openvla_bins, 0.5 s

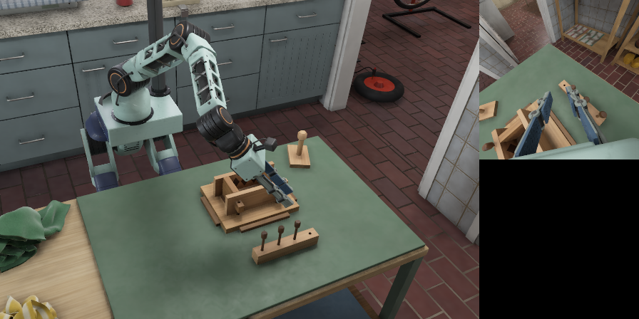R 119 90 1242, 63 62 46, -6 63 -77, 36. Base. Camera 1017, 6 -77 -63

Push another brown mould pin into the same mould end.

139 157 116 128 128 128 66 128 128 128
